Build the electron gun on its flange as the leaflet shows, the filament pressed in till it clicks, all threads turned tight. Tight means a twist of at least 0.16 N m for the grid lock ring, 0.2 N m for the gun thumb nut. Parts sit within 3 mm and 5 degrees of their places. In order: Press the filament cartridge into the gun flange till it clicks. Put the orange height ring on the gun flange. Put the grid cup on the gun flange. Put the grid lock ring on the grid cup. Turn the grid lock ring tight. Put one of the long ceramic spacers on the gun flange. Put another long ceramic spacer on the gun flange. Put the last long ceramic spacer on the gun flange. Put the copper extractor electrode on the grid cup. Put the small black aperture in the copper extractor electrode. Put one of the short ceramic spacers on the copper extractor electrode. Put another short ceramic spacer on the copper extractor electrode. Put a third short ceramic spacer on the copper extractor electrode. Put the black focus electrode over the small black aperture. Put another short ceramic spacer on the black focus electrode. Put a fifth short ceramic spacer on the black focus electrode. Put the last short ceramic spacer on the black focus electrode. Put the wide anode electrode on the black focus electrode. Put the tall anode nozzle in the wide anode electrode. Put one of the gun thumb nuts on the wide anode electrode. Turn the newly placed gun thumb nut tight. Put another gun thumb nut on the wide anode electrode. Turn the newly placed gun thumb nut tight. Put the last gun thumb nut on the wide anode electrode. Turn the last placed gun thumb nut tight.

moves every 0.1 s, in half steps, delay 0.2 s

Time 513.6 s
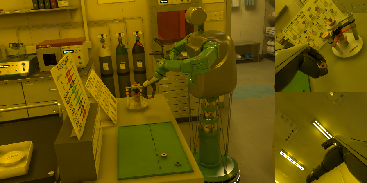C518 R523584796407463494536407502096t515488623i521606624m504606625e579605865 L508640667500600500600500506016t515470624i524440625m506438625e577582610

L491446524500482500500
L488452531500472500500
L486462537500466500500
L485470539500464500500
L485472539498464499500e436480549
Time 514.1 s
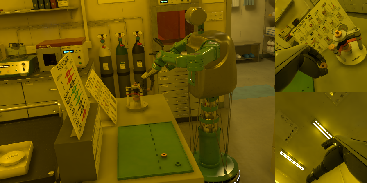C518 R523584796407463495537407502096t515488623i521606624m504606625e579605865 L506628673500600501597500525016t515470624i524440625m506438625e567578615

L485472539498464499500
L485470539500464500500
L485472539500464500500
L485474539500464500500e453474560
L485476542500464500500e458462563
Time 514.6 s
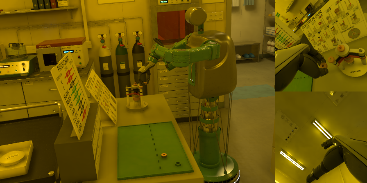C518 R523584796407463495537407502096t515488623i521606624m504606625e579605865 L502620683500600501583499555016t515470624i524440625m506438625e551574630

L484480543497464500500e461458569
L483486545497464500500e463462576
L484492546500464500500e469468575
L484500546500464500500e473474576
L484506546500464500500e478478577
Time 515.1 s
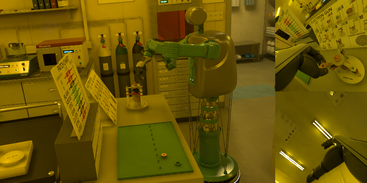C518 R523584796407463495536407502096t515488623i521606624m504606625e579605865 L497616695500600500560500580016t515470624i524440625m506438625e541564648

L483512545500464500500e481488576
L484516543500466500500e485492574
L487520539499468502500e490496568
L490520533500472503500e493494561
L493516522502480501500e497496543
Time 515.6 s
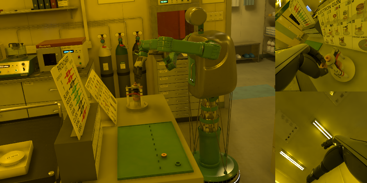C518 R523584796407463495537407502096t515488623i521606624m504606625e579605865 L493620707500600500528500596016t515470624i524440625m506438625e536561669

L494510513500488500500e499498527
L495504506500494500500e500496516
Le501498506
L500498500
hold
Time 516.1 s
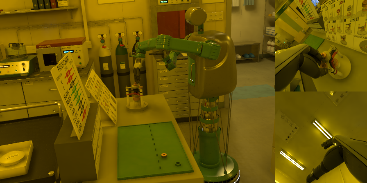C518 R523584796407463494537407502096t515488623i521606624m504606625e579605865 L492622710500600500520500598016t515470624i524440625m506438625e536560676

hold
L500504500t500488496m500505498
L498506499
L498510499
L497514500
L499516502
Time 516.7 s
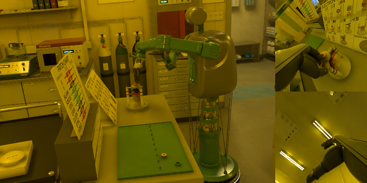C518 R523584796407463494536407502096t515488623i521606624m504606625e579604865 L492623710500600500520500598016t515470624i524440625m506437625e536561676

L500514500
hold
hold
hold
L502504501
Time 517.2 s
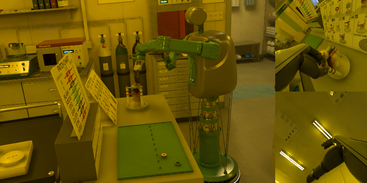C518 R523584796407463494537407502096t515488623i521606624m504606625e579604865 L491626710500600500520500598016t514470624i524440625m506437625e535563676

L502508501
L500508500
L500506500500502500500
L500504500500514500500
L500502500500534500500
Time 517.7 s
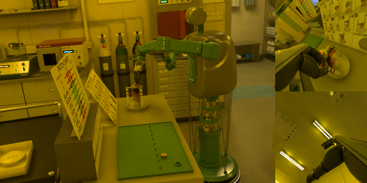C518 R523584796407463494536407502096t515488623i521606624m504606625e579604865 L492628710500600500521500598016t514470624i524440625m506437625e535563676

L500500500500562500500
L500500500500586500500e511478435
L500500500500598500500
L500500500501600498500e523482419
L498500499503600500500
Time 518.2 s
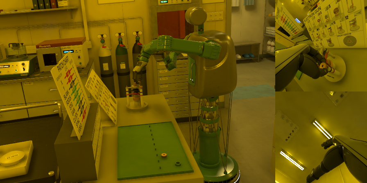C518 R523584796407463494537407502096t515488623i521606624m504606625e579605865 L492628710500600499579500561016t515470624i523440625m506437625e538560663

L498500499502596501500
L498500499502574501500e524504440
L498500499500548500500
L498500499500524500500
hold
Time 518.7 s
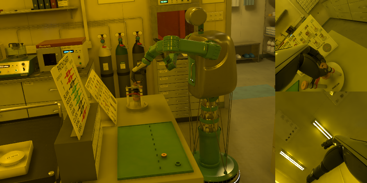C518 R523584796407463494537407502096t515488623i521606624m504606625e579605865 L492628710500600500600500501016t515470624i523440625m506438625e544559645

hold
Lt501491498i499504499m500504499
Lt500497500i500501500m500501500
Lt500501500i500499500m500499500
Lt500501500i500499500m500498500
Lt500501500i500498500m500498500
Lt500502500i500497500m500497500
Lt500505500i500493500m500494500
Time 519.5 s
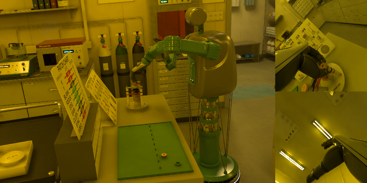C518 R523584796407463494537407502096t515488623i521606624m504606625e579605865 L492628710500600500600500497021t515473624i524438625m506436625e544559644

Lt500507499i500492500m500494500
Lt500504500i500493500m500495500
hold
L498500499
L486500492
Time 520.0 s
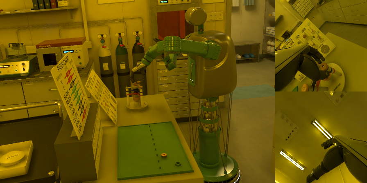C518 R523584796407463494537407502096t515488623i521606624m504606625e579605865 L492628710500600500600500498035t515479624i524429625m506429625e544559644

L475500483
L472500481
L471498488t500497500
L473498499
L474500510t502493499
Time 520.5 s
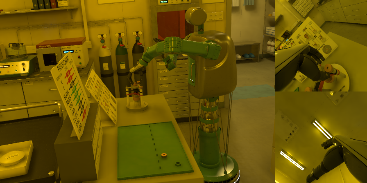C518 R523584796407463494537407502096t515488623i521606624m504606625e579605865 L486628706500600500600500498040t514483625i524428625m506428625e545560643

L481500521
L488500529t505493499
L500500533t507495500e490494525
L511500531501500498500
L521500525t507503501
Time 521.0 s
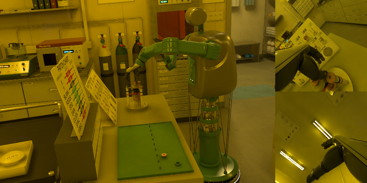C518 R523584796407463494536407502096t515488623i521606624m504606625e579605865 L482628710500600500600500497029t512472623i524428625m506428625e542561648

L527502514t504506501
L526500503t501506501
L525502491t499506501
L518500484t498505500
L510500477t497504500
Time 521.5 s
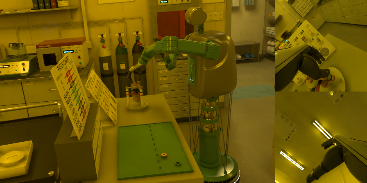C518 R523584796407463494537407502096t515488623i521606624m504606625e579605865 L488628713500600500600500497033t520477624i524428625m506428625e543560648

L500500474t496502500
L491500475t496500500
L482500481t496497500
L476500489
L473500499t499494500e497498508
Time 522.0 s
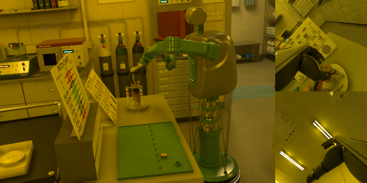C518 R523584796407463494537407502096t515488623i521606624m504606625e579605865 L487628707500600500600500498040t514483625i524428625m506428625e545560643

L477500510t501493500e492498517
L481500521e488502521
L486500527t505492499e489500524
L498500532t507494499
L511500531t508498500
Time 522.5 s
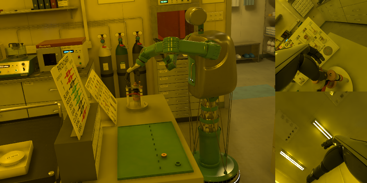C518 R523584796407463494537407502096t515488623i521606624m504606625e579605865 L482628709500600500600500497033t509476624i524428625m506428625e543560647

L520500523t508503501
L524502514t506506501
L528502504t503508501
L526502493t500508501
L519500482t497505501
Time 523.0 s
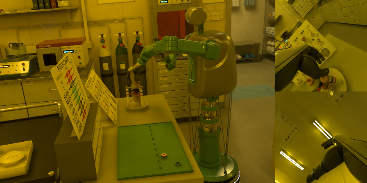C518 R523584796407463494537407502096t515488623i521606624m504606625e579605865 L487628713500600500600500497032t520476624i524428625m506428625e542560649

L512500479t496503501
L507500485t495502500
Lt495500500
Lt497499500
Lt498498500
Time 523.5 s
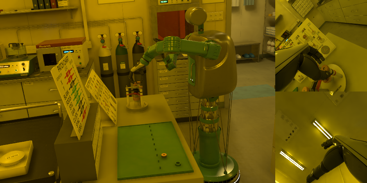C518 R523584796407463494537407502096t515488623i521606624m504606625e579605865 L489628710500600500600500497038t516481625i524428625m506428625e544560645

L498500499t499497499
L495502491
L489502481t499496499
L480502480
L476502486t499494499
L471500498t500493499e497498508
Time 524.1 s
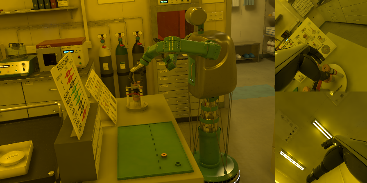C518 R523584796407463494537407502096t515488623i521606624m504606625e579605865 L488628708500600500600500497039t515482624i524428625m506428625e545560643

L474500510t502493500
L481500521t504494500
L490500525
L499500530t506499500
L508502529t506502501
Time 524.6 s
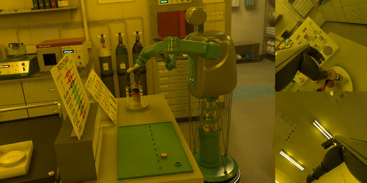C518 R523584796407463494537407502096t515488623i521606624m504606625e579605865 L482628708500600500600500497031t511474624i524428625m506428625e543560647

L518502522t506505501
L526502513t504507501
L529502502t502508501
L526502493t500509501
L519500482t498506501
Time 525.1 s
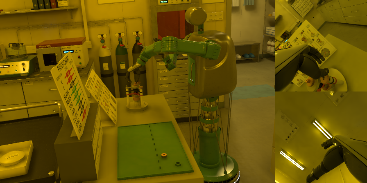C518 R523584796407463494536407502096t515488623i521606624m504606625e579605865 L486628714500600500600500497032t519475624i524428625m506428625e542560649

L511500476t497504501e513492477
L501500476t496502500
L493500477t496499500
L484502482
L476500489t498496500
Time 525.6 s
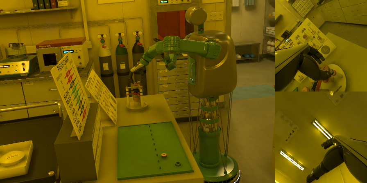C518 R523584796407463494537407502096t515488623i521606624m504606625e579604865 L489628708500600500600500497040t516483625i524428625m506428625e545559644

L473500499t499494499
L474500510t501493499
L481500521t503492499
L489498527t505493500
L499498530t507495500
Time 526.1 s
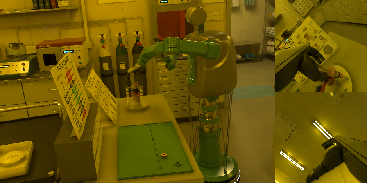C518 R523584796407463494537407502096t515488623i521606624m504606625e579604865 L483628707501600500600499497038t510481624i524428625m506428625e543561646

L511500531t508499500
L520502526t508503501e497494513
L526504515t505506501e501490506
L527502501t502507501
L525500491t499505501
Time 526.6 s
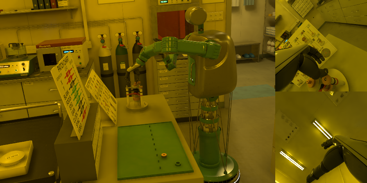C518 R523584796407463495536407502096t515488623i521606624m504606625e579605865 L484628714500600500600500497030t518473624i524428625m506428625e542560649

L518498484t498505501
L512500479t497503500
L505500484t496502500
Lt496500500
Lt496498500
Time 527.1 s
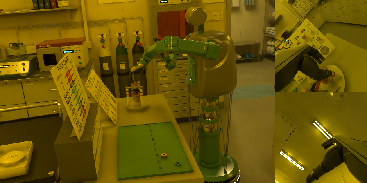C518 R523584796407463494537407502096t515488623i521606624m504606625e579605865 L489628710500600500600500498038t518481625i524428625m506428625e544559645

hold
L498500499t498496499
L495500491
L489502481t499495499
L482502481
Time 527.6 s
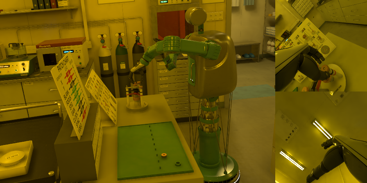C518 R523584796407463494537407502096t515488623i521606624m504606625e579605865 L489628709500600500600500497038t514481625i524428625m506428625e544559645

L476500486t500494499
L471500498t500493499
L474500510t502493499
L481500521t504494500
L490500525
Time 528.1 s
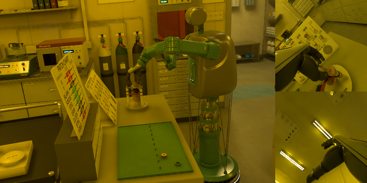C518 R523584796407463494536407502096t515488623i521606624m504606625e579605865 L483628707500600500600500497033t511476623i524428625m506428625e544561645

L501500528t505499501
L509500527t506502501e494490521
L518502522t506505501e497490513
L526502515t504507501
L529502502t502509501
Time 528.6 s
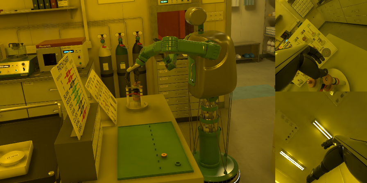C518 R523584796407463495537407502096t515488623i521606624m504606625e579605865 L483628713500600500600500497027t516471623i524428625m506428625e542559650

L525500491t499508501
L519500482t498506501
L510500477t497504500
L500500474t496502500
L491500475t496500500
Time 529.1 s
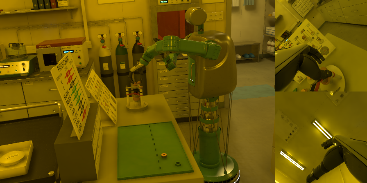C518 R523584796407463494537407502096t515488623i521606624m504606625e579605865 L489628711500600500600500498038t518481625i524428625m506428625e544559646

L484500482t497497500
L477502490t498495499
L474500500t499494499
L475500509t500493499
L480500520t503492499
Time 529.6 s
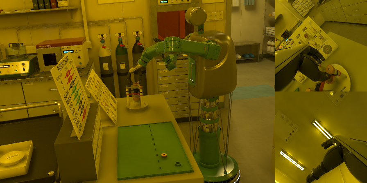C518 R523584796407463494537407502096t515488623i521606624m504606625e579605865 L485628706501600500600499497041t512484625i524428625m506428625e544560644

L486500527t505492500
L498500532t507494500e490494525
L511500531t508498501
L521500525t508502501
L526502515t505505501
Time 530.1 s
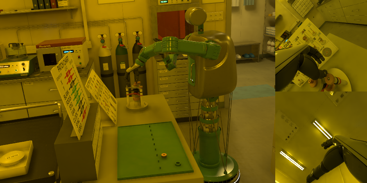C518 R523584796407463494537407502096t515488623i521606624m504606625e579605865 L482628712500600500600500497028t514471623i524428625m506428625e542560649

L528502504t503507501
L526502493t500508501
L519500482t497505500
L515500478t495504500
L512500484t494502500
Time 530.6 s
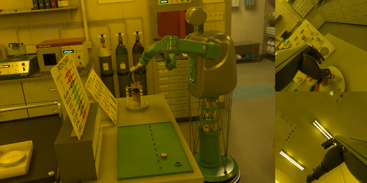C518 R523584796407463494537407502096t515488623i521606624m504606625e579605865 L489628712500600500600500497035t520478624i524428625m506428625e543559647

L512500494
L511500499t498499500
L510498500t500498500
hold
hold
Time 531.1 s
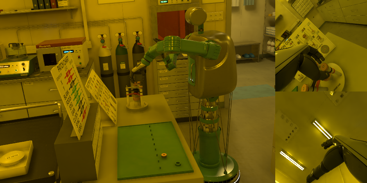C518 R523584796407463494537407502096t515488623i521606624m504606625e579605865 L492628710500600500600500497036t514479624i524428625m506428625e545559644

hold
L485500490
L471502482
L469502481
L471500488e500500500
L474500500e496494512
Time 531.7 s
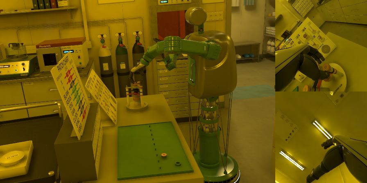C518 R523584796407463494537407502096t515488623i521606624m504606625e579605865 L488628707501600500600499497038t514481625i524428625m506428625e545560643

L476500511t502495499e490500520
L480498520t504494499
L486498527t506494499
L500500533t507495500
L511502531t508499501
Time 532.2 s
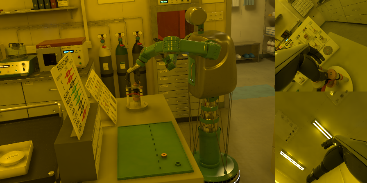C518 R523584796407463494537407502096t515488623i521606624m504606625e579604865 L482628708500600500600500497035t510478623i524428625m506428625e543560647

L520502523t507503501
L526502513t505506502
L526500503t502506501
L525500491t499506501
L518500484t496503500
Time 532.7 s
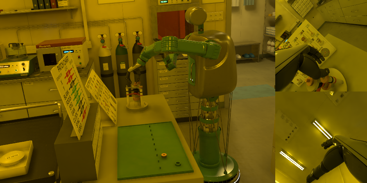C518 R523584796407463494537407502096t515488623i521606624m504606625e579604865 L486628714500600500600500497033t520476624i524428625m506428625e542560649

L513500480t495502500
L512500484t494500500e510494485
L513500493t495499500e507490491
L511500499t497498500
L510498500t500499500
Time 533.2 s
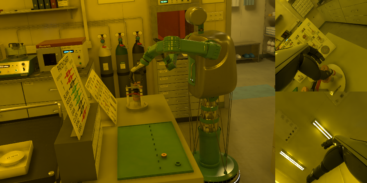C518 R523584796407463494536407502096t515488623i521606624m504606625e579605865 L490628710500600500600500497036t515480625i524428625m506428625e544559645

hold
Lt501500500
hold
hold
L486500492
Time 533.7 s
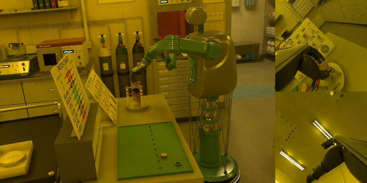C518 R523584796407463494536407502096t515488623i521606624m504606625e579605865 L492628710500600500600500497035t515478625i524428625m506428625e545558644

L471502482
L469502481
L471500488
L473498499t500495499
L474498507t501493499
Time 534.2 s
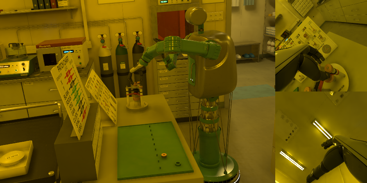C518 R523584796407463494537407502096t515488623i521606624m504606625e579605865 L486628706501600500600499498040t514483625i524428625m506428625e545560643

L478496505t503492499
L487492500t505493499
L504486501t505496499
L519480505t502500500
L543488513t500503501e508480496
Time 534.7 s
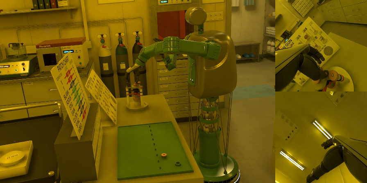C518 R523584796407463494536407502096t515488623i521606624m504606625e579605865 L483627707501600500600499497032t516475623i524428625m506428625e544560645

L558498520
L540512514
L513520506
L502516501
L500506500
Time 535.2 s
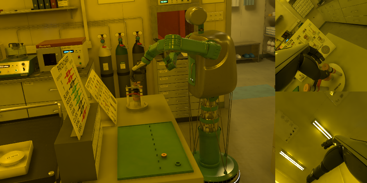C518 R523584796407463494537407502096t515488623i521606624m504606625e579604865 L492627710500600500600500497035t516478624i524428625m506428625e545558644

hold
hold
Lt500498500i500502500m500502500
L500500500500498500500t500496499i500501500m500501500
L500498500500486500500t499498500i500502500
L502498501500466500500t500497500m500501500
